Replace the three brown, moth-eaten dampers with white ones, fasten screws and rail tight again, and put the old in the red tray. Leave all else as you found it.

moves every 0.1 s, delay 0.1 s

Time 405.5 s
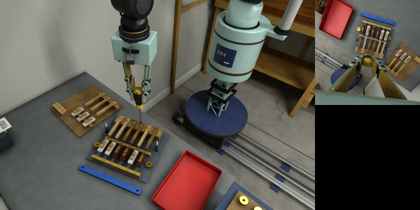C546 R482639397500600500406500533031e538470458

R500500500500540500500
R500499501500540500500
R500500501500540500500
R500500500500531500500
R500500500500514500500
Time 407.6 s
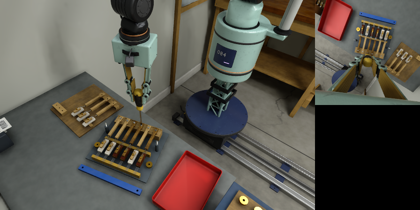C546 R483641397500600500402500521031e538471457

R501502500500459500500
R501502500500459500500
R500502500500459500500
R500502500501459500500
R501502500500459500500
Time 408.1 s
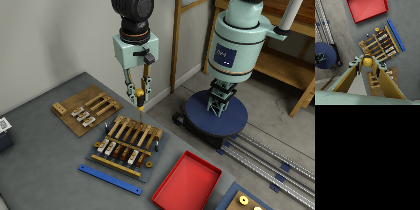C546 R483641397500600500416500446031e538471457

R501502500500460500500
R501502500500460500500
R500502500500459500500
R500502501500459500500
R500502501500459500500
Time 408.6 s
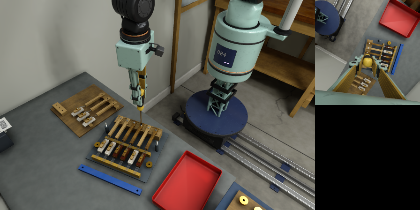C546 R483641397500600500478500403031e538471457

R500502501500459500500
R500502500501459500500
R500502500501461500500
R500502500500475500500
R500502501
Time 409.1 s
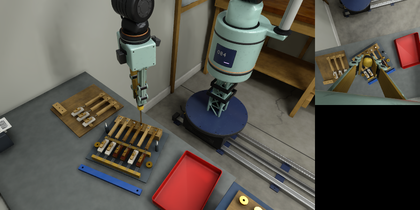C546 R483641397500600500546500411031e538471457

hold
hold
R501498500500509500500
R501495500500519500500
R500493500500528500500
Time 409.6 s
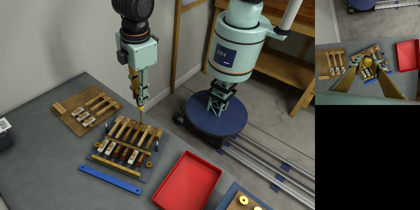C546 R483641397500600500554500416031e538471457

R500494499500534500500
R501496499501536500500
R502497499501537500500
R503497499500537500500
R503497499500537500500
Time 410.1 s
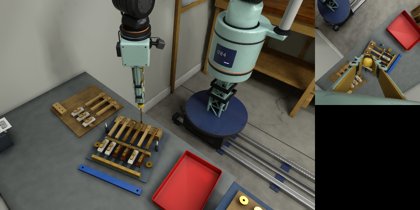C546 R484638397500600501493501400031e539470458

R503498499500537500500
R504499499500537500500
R505498499500537500500
R505498498500537500500
R505499498500537499500
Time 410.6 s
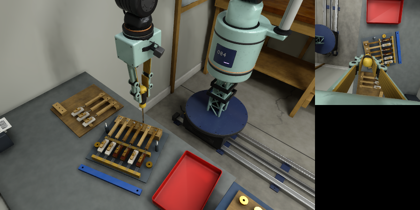C546 R486637396500600500429500430031e541468458

R505500498500537499500
R504499498500537500500
R504499498500537500500
R505499498500537500500
R505500498500536500500
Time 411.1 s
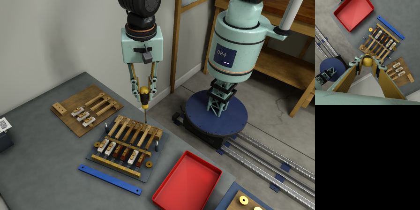C546 R488636395500600500400500495031e542468458

R505499498500537500500
R505499498500537500500
R505499498500537500500
R504499498500537500500
R504499498500537499500
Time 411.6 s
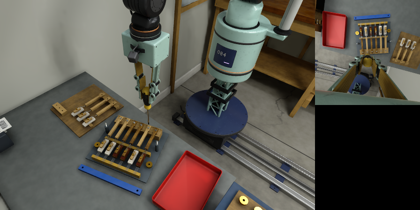C546 R491636394500600500421500562031e544467457

R505499498499537499500
R505499498500537500500
R505499498500537500500
R505499497500538500500
R505499498500537500500
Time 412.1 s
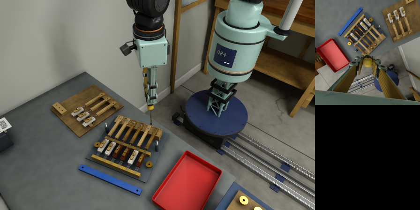C546 R494636393500600500482500598031e545467457

R504499498500537500500
R504500498500537500500
R505500498500537500500
R505499499500537500500
R504500499500537500500
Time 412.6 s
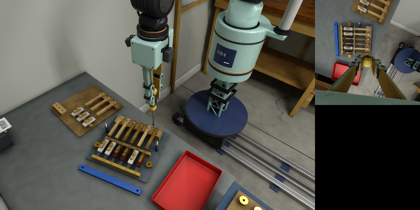C546 R496636392500600500552500586031e547466456

R504501498500537499500
R503501498500537499500
R503501499500537500500
R503502499499538500500
R502503499500538501500
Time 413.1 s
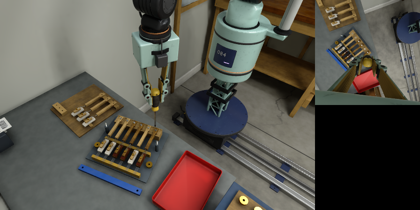C546 R498636391500600500595500531031e548466456

R501503500500537500500
R501504500500535500500
R500505500500528500500
R501506500500520500500
R500504500500511500500
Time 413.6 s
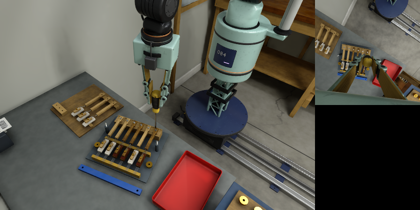C546 R499638391500600500594500465031e548467454

hold
hold
R500499500
hold
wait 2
R500502500
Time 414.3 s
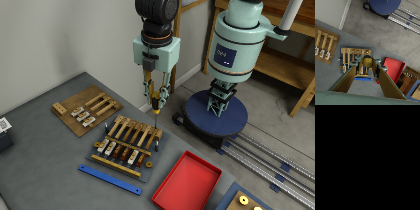C546 R499639391500600500590500456031e548468454

R501505501
R501507501
R500507500500498500500
R499505500500483500500
R499503501500467500500
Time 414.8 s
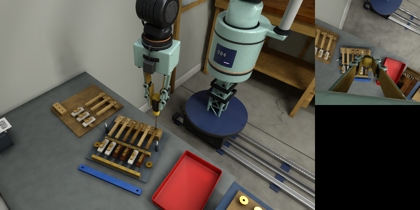C546 R499642391500600500590500457031e547469453

R499503501500461500500
R500503500500460500500
R500503500501459500500
R500503500500459501500
R499503500500459500500
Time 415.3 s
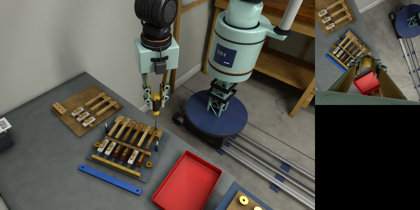C546 R499642391500600500594500533031e546469453

R499503500500459500500
R499503499500460500500
R500503500500460501500
R500503499500459501500
R500503499500459501500
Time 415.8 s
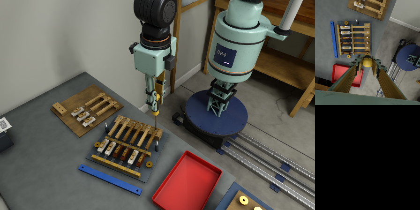C546 R498642391500600500551500586031e546469453

R500503500500459500500
R500503500500459500500
R500503500500460500500
R501503500500460501500
R501503500500459501500
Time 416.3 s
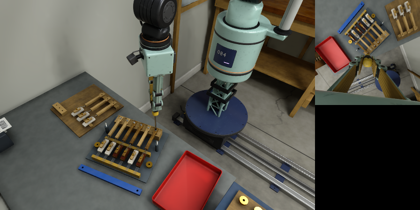C546 R498642391500600500468500595031e546469453

R500503499500459500500
R500503499500460500500
R500503500500460500500
R501503500499459500500
R500503500500459500500
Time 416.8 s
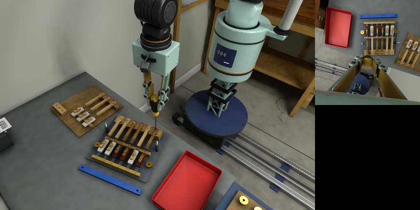C546 R498642390500600500415500552031e546469453

R501503500500459500500
R501503500500459500500
R501503500500459500500
R500503500500460500500
R501503500500460500500
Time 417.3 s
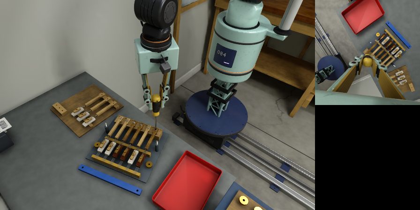C546 R499642390500600500405500469031e546469453

R501503500500459500500
R501503500500459500500
R500503501499460500500
R500503501500460500500
R500503500500459500500
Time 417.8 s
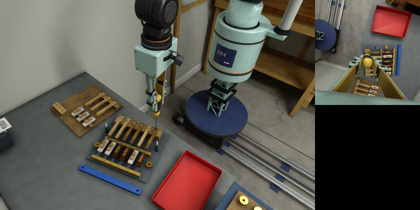C546 R499642390500600500454500411031e547469453

R501503500500459501500
R500503501500459501500
R500503501500459500500
R500503500500460500500
R500503500500460500500
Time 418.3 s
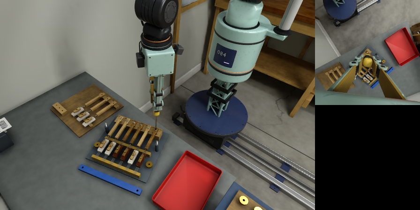C546 R499642391500600500530500405031e547469453

R500503500500464501500
R500503500500480500500
R500503500499494500500
hold
R500503500
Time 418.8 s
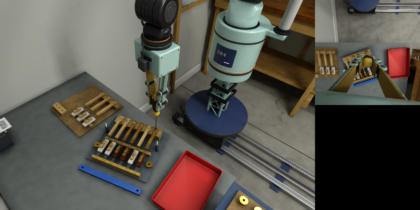C546 R499642391500600500565500424031e547469453

R500501500
R500497500
R500493500500505500500
R500493500500521500500
R500498499500534500500
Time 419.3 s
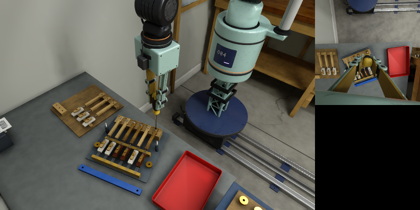C546 R499640391500600500559500419031e547468454

R500500499500539500500
R500500500500540500500
R500499500500539500500
R500500500500539500500
R500500500500539500500
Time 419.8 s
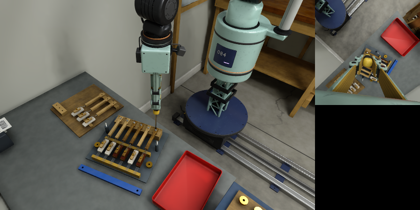C546 R499640390500600500488500401031e547468454

R500500499500540500500
R500500499500540500500
R500500500500540500500
R500500500500539500500
R499499500500539500500
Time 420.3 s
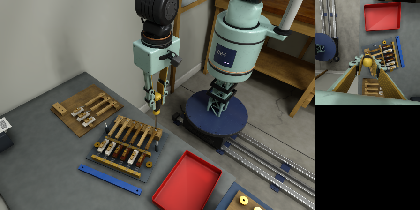C546 R499640390500600500422500437031e547468454

R499500500500540500500
R500500500500540500500
R500500500500540500500
R500499500500540500500
R499500501500539500500
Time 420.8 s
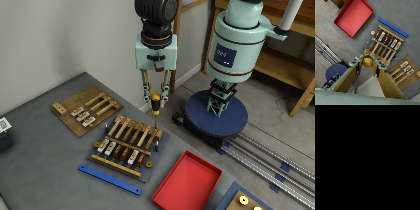C546 R499640390500600500400500510031e547468454

R500500501500539500500
R500500500500540500500
R500499500500540500500
R500500500500540500500
R500500501500540500500
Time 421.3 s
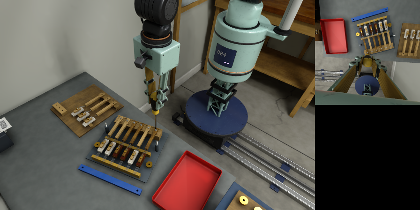C546 R498640390500600500435500576031e547468454

R500500500499540500500
R500500500499539500500
R500499500500539500500
R500500500500540499500
R500500500500540500500
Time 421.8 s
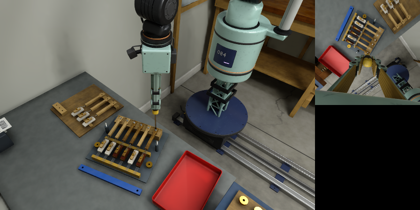C546 R498640391500600500507500600031e547468454

R500500501500540500500
R501499501500540500500
R500499500500540500500
R500500500500540500500
R500500500500533500500
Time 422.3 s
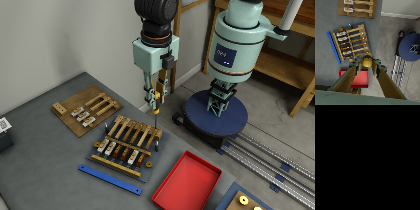C546 R499640391500600500575500566031e547468454

R501500500500517500500
hold
R500500500500501500500
hold
hold
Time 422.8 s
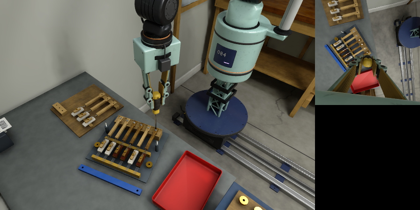C546 R499640391500600500588500547031e547468454

R500501500
R500503501
R500505501
R500506500500497500500
R500504500500483500500
R500502500500468500500
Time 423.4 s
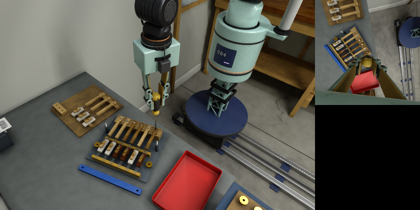C546 R499642391500600500588500548031e546469453

R499502500500461500500
R499502500500459500500
R500502500500459500500
R500502500500460501500
R500502499500460501500
